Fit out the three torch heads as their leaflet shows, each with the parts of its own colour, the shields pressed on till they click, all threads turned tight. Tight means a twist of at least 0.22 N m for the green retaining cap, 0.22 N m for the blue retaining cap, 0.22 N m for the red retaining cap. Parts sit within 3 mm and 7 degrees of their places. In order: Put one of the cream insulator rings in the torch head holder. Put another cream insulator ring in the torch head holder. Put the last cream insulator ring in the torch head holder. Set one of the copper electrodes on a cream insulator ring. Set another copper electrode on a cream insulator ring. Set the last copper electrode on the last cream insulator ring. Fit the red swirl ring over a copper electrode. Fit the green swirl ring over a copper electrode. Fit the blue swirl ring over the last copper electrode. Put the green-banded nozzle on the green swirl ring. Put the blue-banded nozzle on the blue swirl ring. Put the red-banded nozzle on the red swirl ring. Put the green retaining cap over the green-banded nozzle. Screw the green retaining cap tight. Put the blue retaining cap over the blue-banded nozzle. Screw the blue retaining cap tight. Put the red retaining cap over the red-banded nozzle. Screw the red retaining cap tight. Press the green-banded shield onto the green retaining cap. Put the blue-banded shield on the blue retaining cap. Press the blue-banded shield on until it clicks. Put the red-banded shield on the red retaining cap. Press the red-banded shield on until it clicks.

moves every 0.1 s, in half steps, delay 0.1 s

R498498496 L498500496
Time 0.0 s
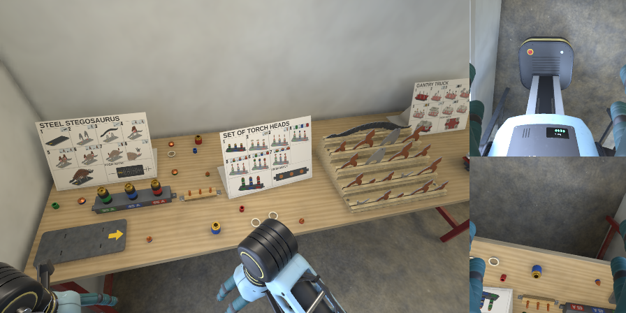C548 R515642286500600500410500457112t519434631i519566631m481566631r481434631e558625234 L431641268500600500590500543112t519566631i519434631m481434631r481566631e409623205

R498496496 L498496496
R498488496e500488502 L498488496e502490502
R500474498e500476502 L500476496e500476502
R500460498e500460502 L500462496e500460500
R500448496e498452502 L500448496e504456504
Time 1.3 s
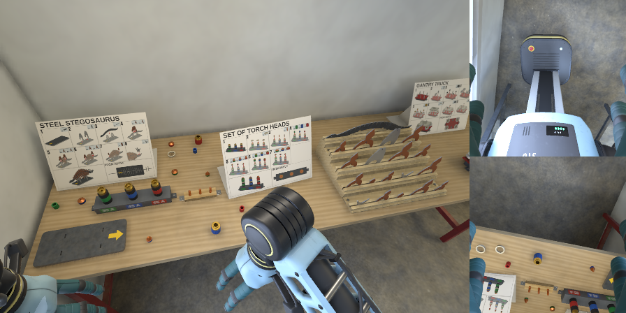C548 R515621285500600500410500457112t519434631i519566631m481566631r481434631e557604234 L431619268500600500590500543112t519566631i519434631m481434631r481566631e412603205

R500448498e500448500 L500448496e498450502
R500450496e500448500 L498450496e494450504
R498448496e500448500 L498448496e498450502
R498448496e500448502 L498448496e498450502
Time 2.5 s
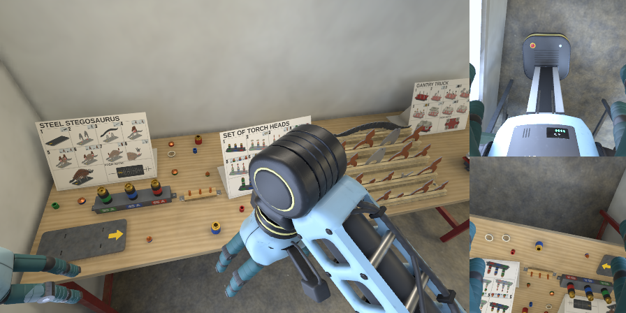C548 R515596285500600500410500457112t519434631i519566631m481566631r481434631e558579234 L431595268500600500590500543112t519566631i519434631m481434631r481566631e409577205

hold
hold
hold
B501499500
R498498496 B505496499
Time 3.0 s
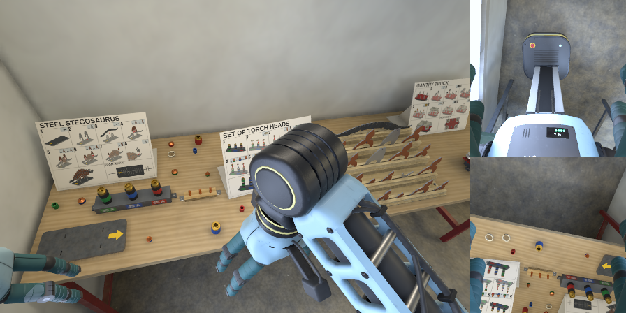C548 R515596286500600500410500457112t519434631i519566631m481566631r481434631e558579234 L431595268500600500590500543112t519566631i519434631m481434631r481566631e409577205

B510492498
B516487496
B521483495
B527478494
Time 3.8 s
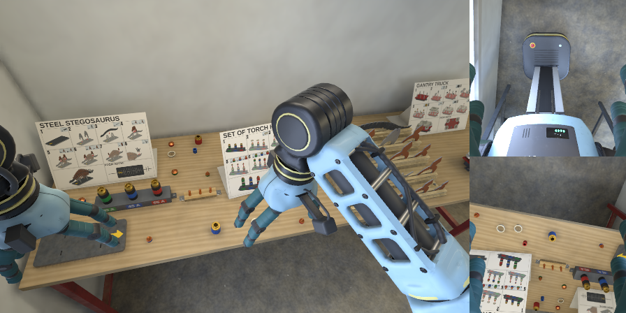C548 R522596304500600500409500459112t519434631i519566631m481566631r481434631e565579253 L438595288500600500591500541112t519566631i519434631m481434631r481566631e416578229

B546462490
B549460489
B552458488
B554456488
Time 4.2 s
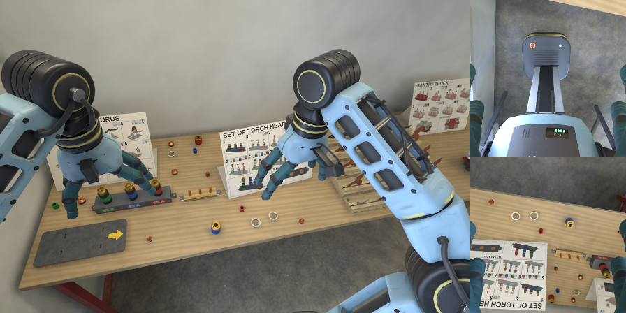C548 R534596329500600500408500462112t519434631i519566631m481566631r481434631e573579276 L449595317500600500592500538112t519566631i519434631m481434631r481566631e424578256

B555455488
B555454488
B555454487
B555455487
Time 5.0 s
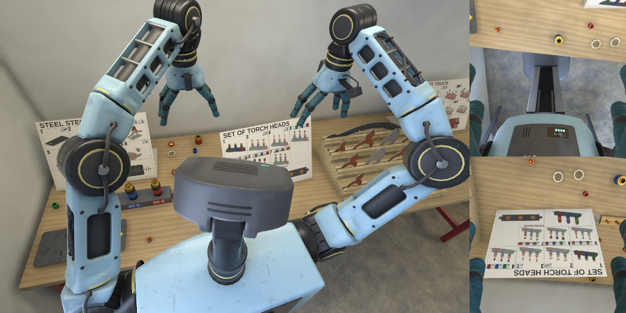C548 R562596385500600500405500469112t519434631i519566631m481566631r481434631e597579327 L476595378500600500595500531112t519566631i519434631m481434631r481566631e446577319

B546463490
B542465491
B538468491
B534472492
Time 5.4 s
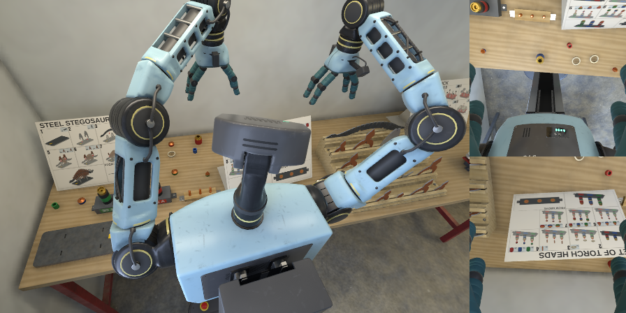C548 R574597405500600500404500472112t519434631i519566631m481566631r481434631e608579349 L488595401500600500596500528112t519566631i519434631m481434631r481566631e457577345

B530476493
B525480495
B520484496
B515488497
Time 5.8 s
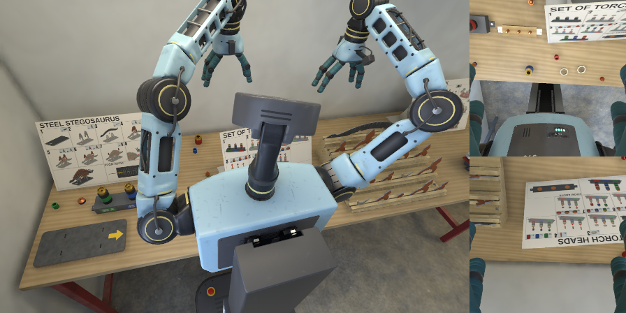C548 R584596422500600500403500474112t519434631i519566631m481566631r481434631e616579363 L498595420500600500597500526112t519566631i519434631m481434631r481566631e464577362

B510492498
hold
hold
hold
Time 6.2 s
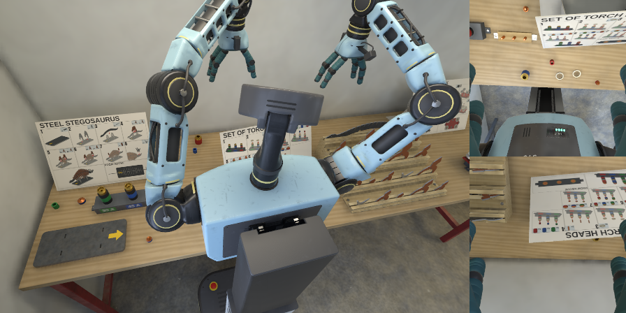C548 R587596427500600500403500475112t519434631i519566631m481566631r481434631e619579367 L501595426500600500597500525112t519566631i519434631m481434631r481566631e467577368

hold
hold
hold
hold
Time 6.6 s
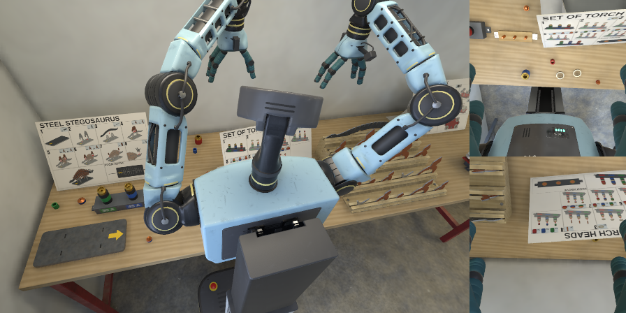C548 R587596426500600500403500475112t519434631i519566631m481566631r481434631e618579368 L501595425500600500597500525112t519566631i519434631m481434631r481566631e467577368

hold
hold
hold
hold
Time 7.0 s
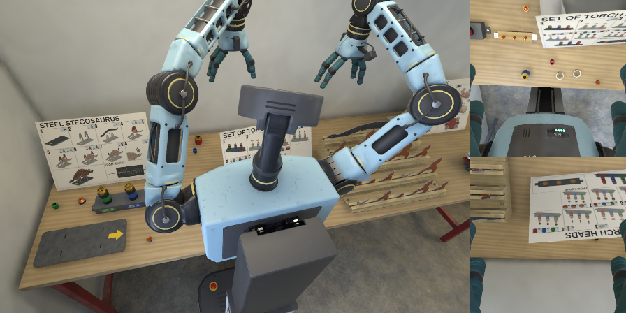C548 R587596427500600500403500475112t519434631i519566631m481566631r481434631e618579368 L501595426500600500597500525112t519566631i519434631m481434631r481566631e467577368

hold
E501500
E513505
E538515
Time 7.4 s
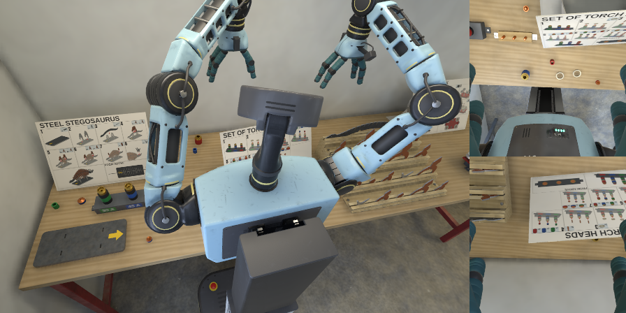C548 R587596427500600500403500475112t519434631i519566631m481566631r481434631e618579368 L501595426500600500597500525112t519566631i519434631m481434631r481566631e467577368

E571527
E602540
E627549
E643555
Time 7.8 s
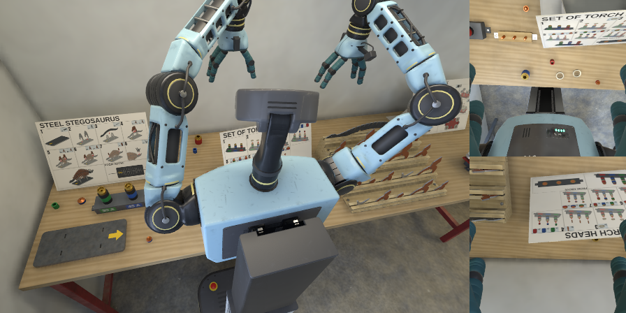C548 R587596426500600500403500475112t519434631i519566631m481566631r481434631e618579368 L501595425500600500597500525112t519566631i519434631m481434631r481566631e467577368

E647557
E640554
E621547
E593536
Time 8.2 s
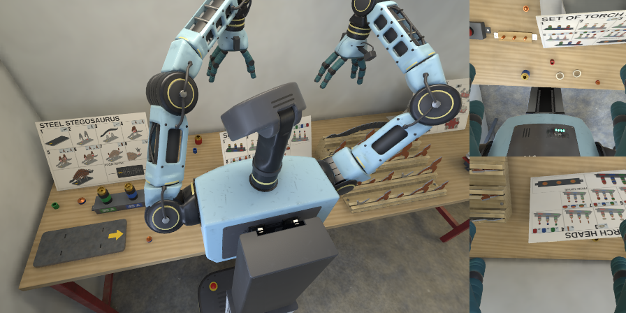C548 R587596427500600500403500475112t519434631i519566631m481566631r481434631e618579368 L501595426500600500597500525112t519566631i519434631m481434631r481566631e467577368

E558522
hold
hold
hold
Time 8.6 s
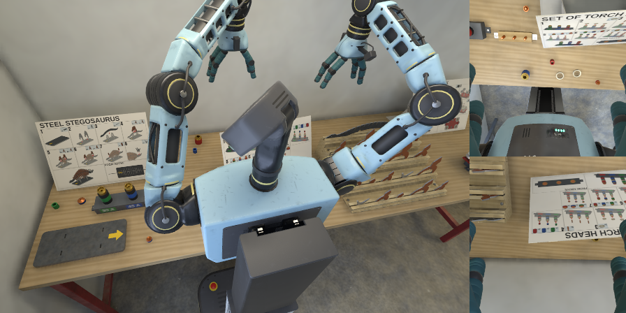C548 R587596426500600500403500475112t519434631i519566631m481566631r481434631e618579368 L501595425500600500597500525112t519566631i519434631m481434631r481566631e467577368

hold
hold
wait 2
B506499497
B517498493
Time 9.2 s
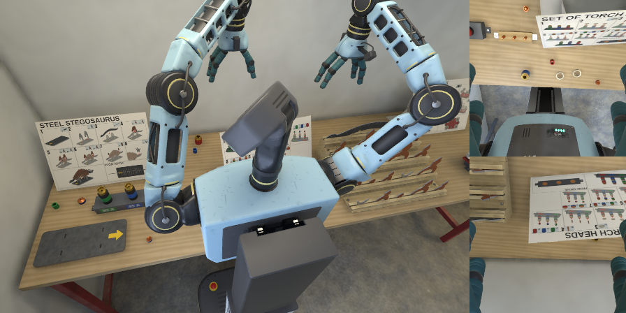C548 R587596427500600500403500475112t519434631i519566631m481566631r481434631e618579368 L501595425500600500597500525112t519566631i519434631m481434631r481566631e467577368

B526497490
B525497490
B516498493
hold
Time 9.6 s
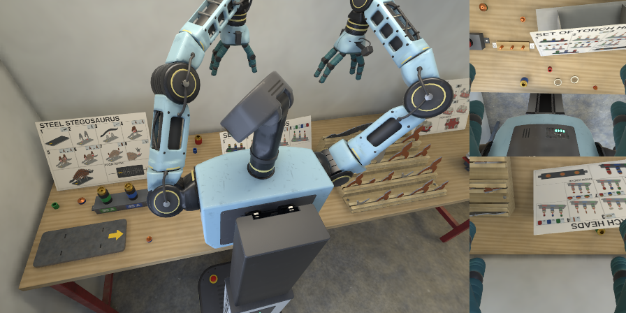C548 R588597436500600500403500477112t519434631i519566631m481566631r481434631e618579374 L502595438500600499597500523112t519566631i519434631m481434631r481566631e467578378

hold
hold
hold
hold
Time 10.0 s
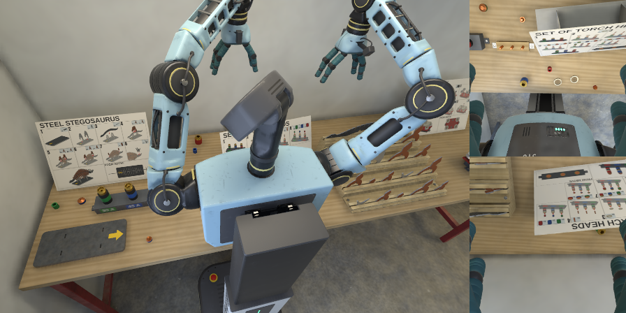C548 R589596433500600501403500478112t519434631i519566631m481566631r481434631e619579374 L503594435500600500597500522112t519566631i519434631m481434631r481566631e467577379

hold
hold
hold
hold
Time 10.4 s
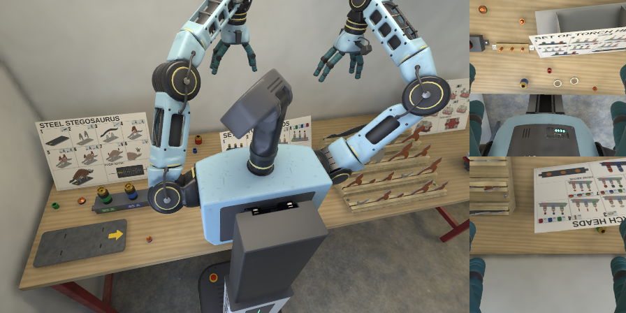C548 R588597436500600500403500478112t519434631i519566631m481566631r481434631e618579375 L503595438500600499597500522112t519566631i519434631m481434631r481566631e467578380

hold
hold
hold
L495504503
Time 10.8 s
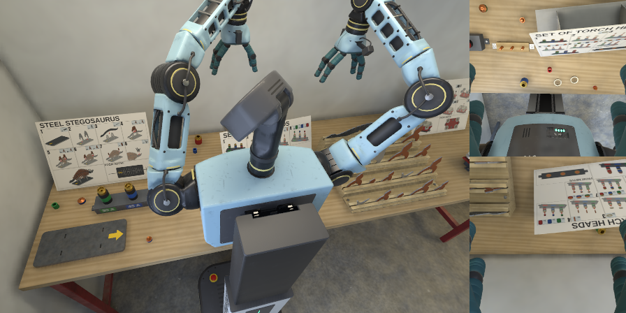C548 R589596434500600500403500478112t519434631i519566631m481566631r481434631e618579375 L503595436500600500597500522112t519566631i519434631m481434631r481566631e467577380

L486516504496502501500
L469538511490502499500e466516525
L447570521483504497500e439532542
L425602532478506495500e414552554
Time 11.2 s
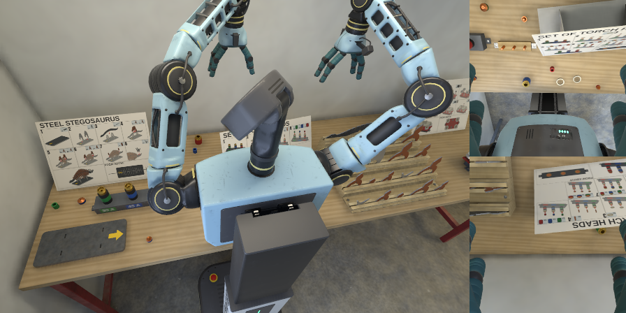C548 R589596435500600500403500478112t519434631i519566631m481566631r481434631e618579375 L500599438500600496598501521112t519566631i519434631m481434631r481566631e465578381

L410630538477510494500e394574560
L398650534478512493500e378598558
L391662524486512493500e366620547
L388668511495510492500e362638526
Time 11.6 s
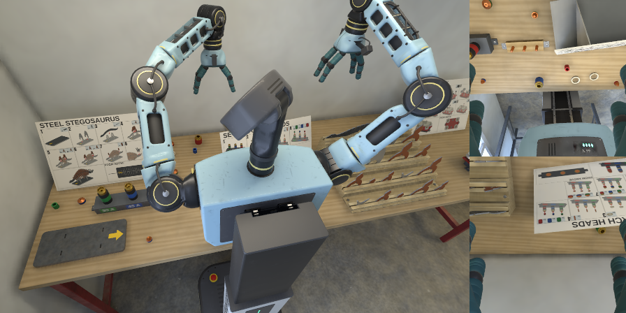C548 R588596435500600500403500478112t519434631i519566631m481566631r481434631e618579375 L484623444503598482599499515112t519566631i519434631m481434631r481566631e446590391

L383664500504504492500e365646502
L379654491511498495500e375650477
L379638484517492501500e389640455
L383620479520488506500e407626442
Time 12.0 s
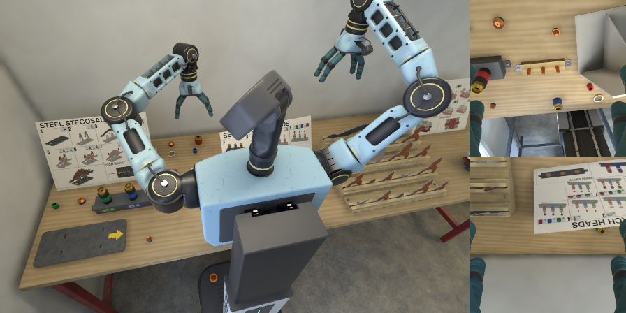C548 R588596435500600500403500478112t519434631i519566631m481566631r481434631e618579375 L463652445507598484599495513112t519566631i519434631m481434631r481566631e422615392

Re499498503 L395598475521486510500e427600433
L410574473518486512500e446576435
L431550476514490510500e460548447
L456528484508494509500e478528467
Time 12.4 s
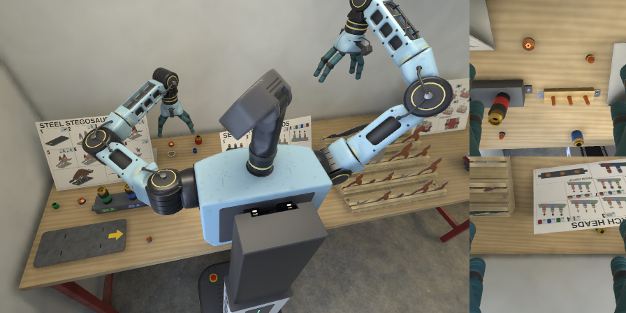C548 R588596435500600500403500478112t519434631i519566631m481566631r481434631e619578375 L446668442504600496598497520112t519566631i519434631m481434631r481566631e407635381

L477514491
hold
hold
hold
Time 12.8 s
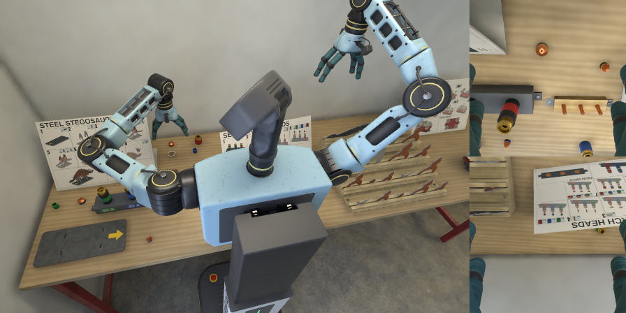C548 R588596435500600500403500478112t519434631i519566631m481566631r481434631e618579375 L440672440500600500597500523112t519566631i519434631m481434631r481566631e404638376

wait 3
L501498497
hold
hold
L520498513t500489500i500511500m500511500r500489500e511490517
L540498531t500488500i500512500m500512500r500488500e523478535
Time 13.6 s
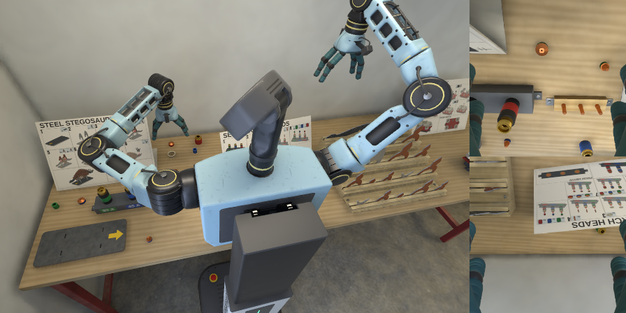C548 R588596435500600500403500478112t519434631i519566631m481566631r481434631e618579375 L440672440500600500597500523112t519566631i519434631m481434631r481566631e404638376

L563500557t500489500i500511500m500511500r500489500e544470560
L574502576t500489500i500511500m500511500r500489500e564476575
L573506593t500489500i500511500m500511500r500489500e577480581
L556514597503500501500t500489500i500511500m500511500r500489500e582490573
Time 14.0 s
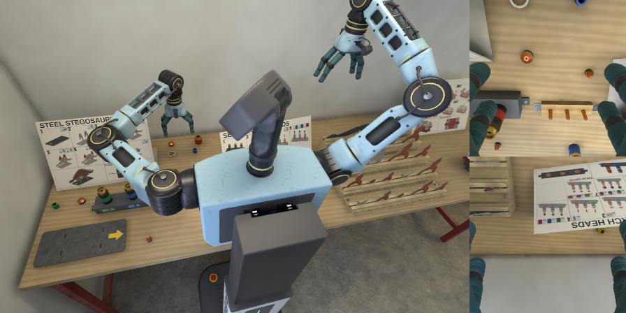C548 R588596435500600500403500478112t519434631i519566631m481566631r481434631e618579375 L448672446500600499597500523091t519553631i519446631m481446631r481554631e411634385

L507534579t500489500i500511500m500511500r500489500
L455552551t500490500i500511500m500511500r500489500
L417568519t500497500i500504500m500504500r500496500
L401576495t500487498i500520497m500520497r500480497
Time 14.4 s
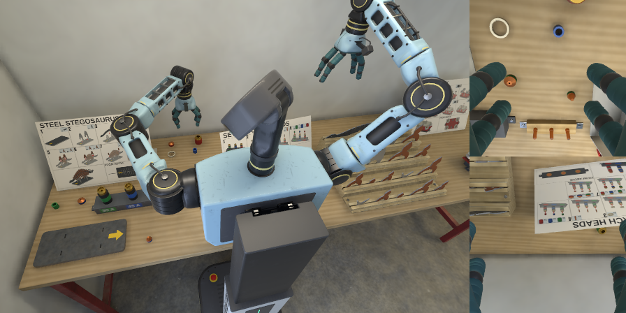C548 R589596435500600500403500478112t519434631i519566631m481566631r481434631e618579375 L453677464500600498597500523061t519537631i519460632m481460632r481540632e421634395

L404586482t500496499i500505499m500505499r500495499
L415592477503500501500t500484497i500522495m500522495r500478495
L432600477t500504501i500495501m500495501r500505501
L446604480t500506501
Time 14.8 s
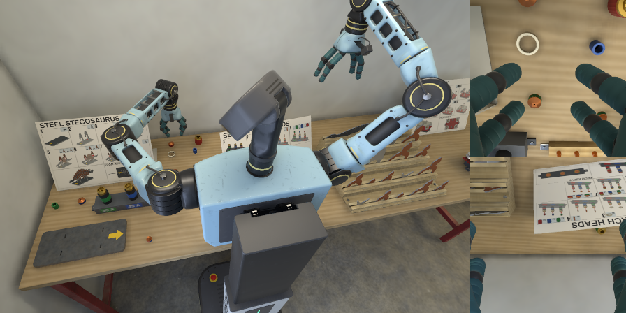C548 R588596435500600500403500478112t519434631i519566631m481566631r481434631e618579375 L437692462500600500597500523038t519528630i519473630m481473630r481527630e414640389

L464598485
L479582490
L491552494i500498500m500498500r500502500
hold
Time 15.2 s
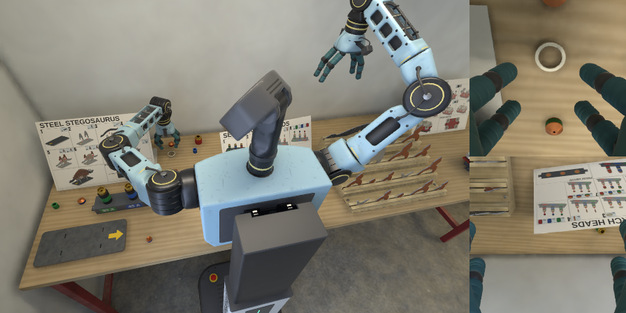C548 R588596435500600500403500478112t519434631i519566631m481566631r481434631e618579375 L429710459500600500597500523050t519533631i519467631m481467631r481533631e412647385

hold
hold
hold
L504512492
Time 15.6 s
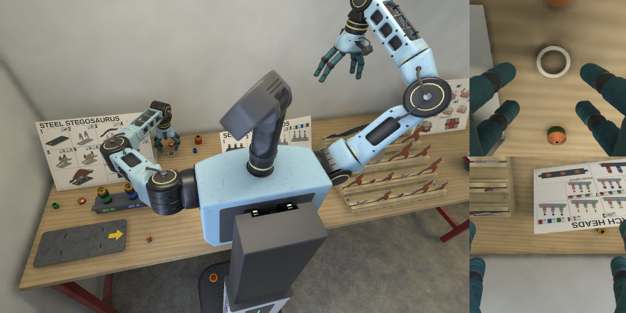C548 R588596435500600500403500478112t519434631i519566631m481566631r481434631e618579375 L429713459500600500597500523051t519534631i519467631m481467631r481533631e412648385

L510528486
L512544482
L512550482
L508552487
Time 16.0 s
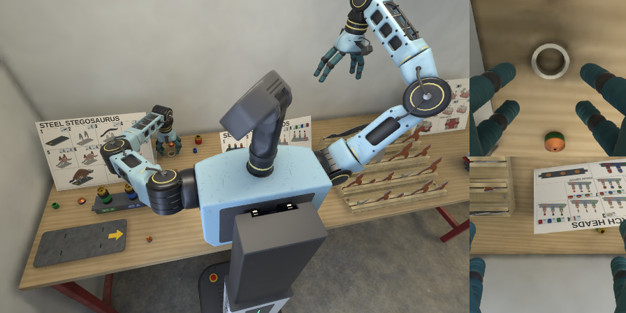C548 R588596435500600500403500478112t519434631i519566631m481566631r481434631e618579375 L430718457500600500597500523051t519534631i519467631m481467631r481533631e412649384

L506544494
L502528496
L499512498
hold
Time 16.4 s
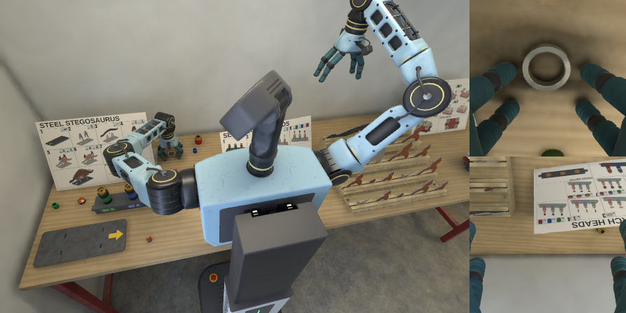C548 R588596435500600500403500478112t519434631i519566631m481566631r481434631e618579375 L431725456500600500597500523051t519534631i519467631m481467631r481533631e413653384

L499500498
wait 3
Lt500490500i500510500m500505500r500489500
Lm500506500
Lt500495500i500505500r500495500
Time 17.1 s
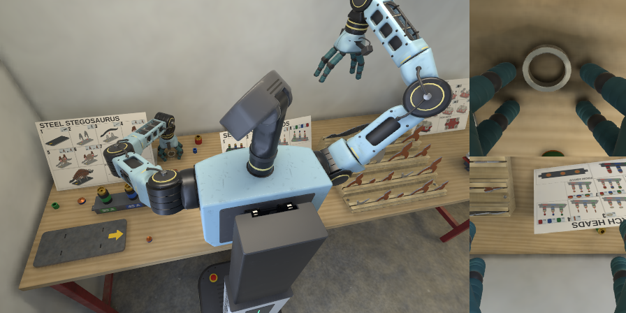C548 R588596435500600500403500478112t519434631i519566631m481566631r481434631e618579375 L431726457500600500597500523047t519532631i519468631m481467631r481532631e413653384

Lt500497500i500505500m500505500r500495500
Lt500499500i500501500m500505500
Lt500496499i500506499m500504499r500495499
Lt500495498i500508497m500505498r500494498
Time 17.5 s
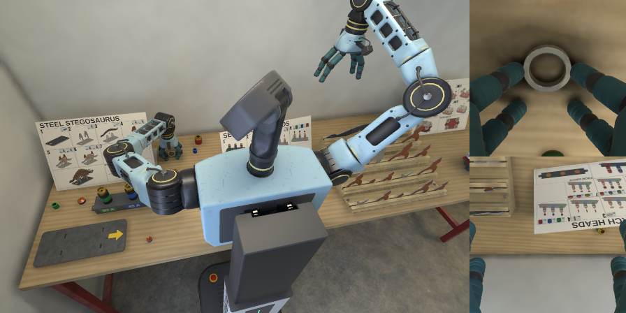C548 R588596435500600500403500478112t519434631i519566631m481566631r481434631e618579375 L431725457500600500597500523036t519525631i519473632m481473631r481526631e413653384

Lt500495499i500508498
Lt500495499i500509498m500504499r500495499
hold
L501500497
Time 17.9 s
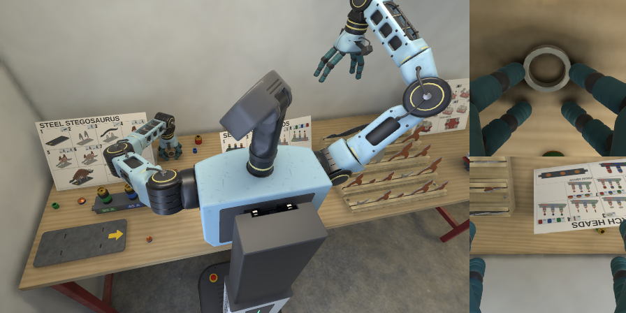C548 R588596435500600500403500478112t519434631i519566631m481566631r481434631e618579375 L431726457500600500597500523034t519524631i519474631m481478630r481520630e413653384

hold
hold
L501476497
L503450498
L512418497
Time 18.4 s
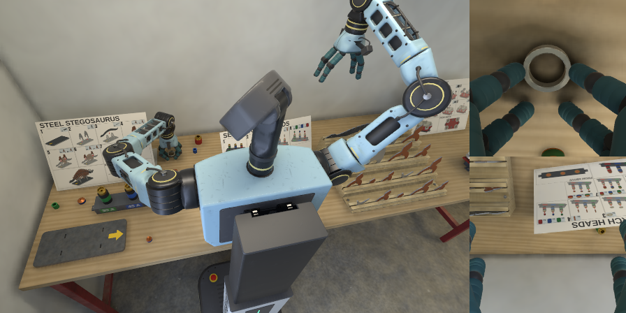C548 R588596435500600500403500478112t519434631i519566631m481566631r481434631e618579375 L431724456500600500597500523033t519524631i519474631m481480629r481517630e413653384

L524400494
L542396487
L555398478
L561410462
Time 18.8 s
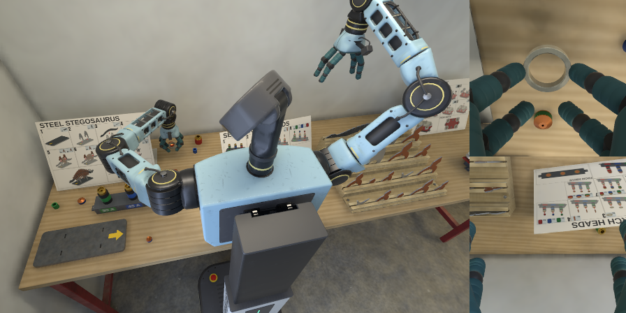C548 R588596435500600500403500478112t519434631i519566631m481566631r481434631e618579375 L435709456500600501597500522033t519524631i519475631m481480629r481517630e410647383

L554422443
L516446425
L475468418
L452486426
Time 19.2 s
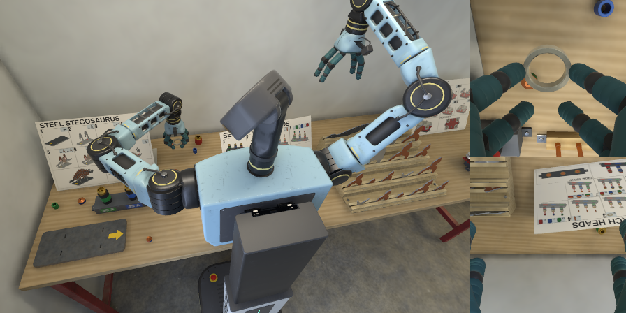C548 R589596435500600500403500478112t519434631i519566631m481566631r481434631e618579375 L443694446499600501597500522033t519524631i519475631m481480629r481517630e407642379

L450494446
L467498471
L485500488
hold
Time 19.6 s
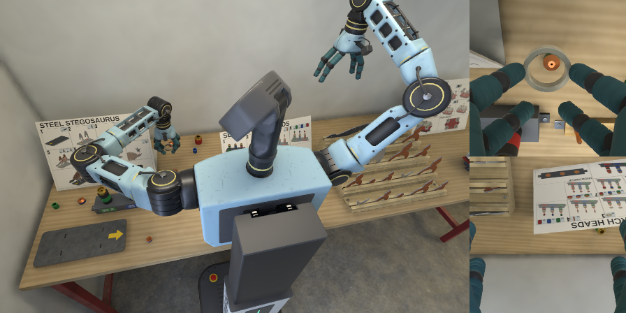C548 R588596435500600500403500478112t519434631i519566631m481566631r481434631e618579375 L436693437500600501597500522033t519524631i519475631m481480629r481517630e400641369

hold
hold
B499500500
B492497500
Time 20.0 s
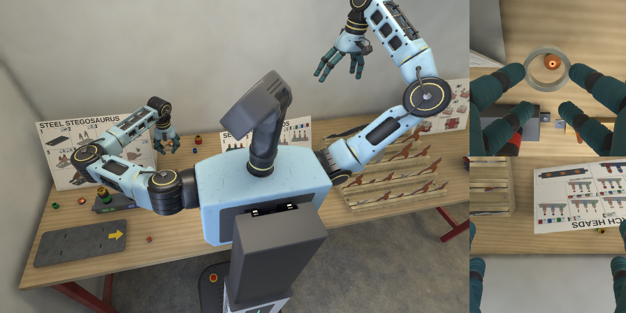C548 R588596435500600500403500478112t519434631i519566631m481566631r481434631e618579375 L436693437500600500597500523033t519524631i519475631m481480629r481517630e400641369

B480491499
B466484498
B456480498
R515498483 B451478498
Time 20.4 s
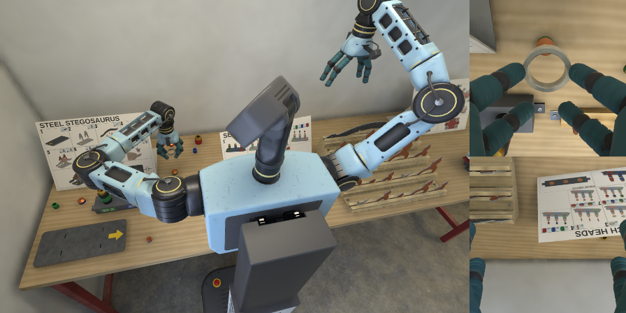C548 R592596429500600499402500478112t519434631i519566631m481566631r481434631e624579367 L440694431500600500597500522033t519524631i519475631m481480629r481517630e405641362

B450478497
B455480497
B465484498
B478490499
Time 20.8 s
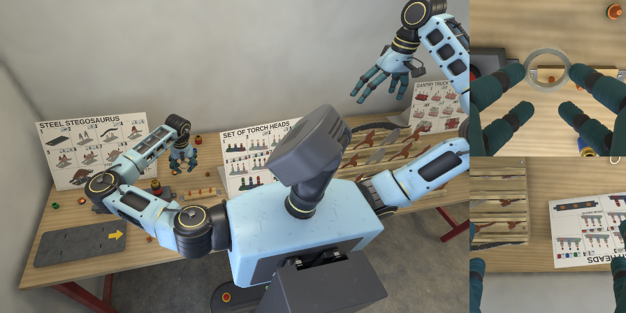C548 R611596405499600500402500479112t519434631i519566631m481566631r481434631e638579348 L458692410500600501598500521033t519524631i519475631m481480629r481517630e420641345

B491496500
hold
hold
hold
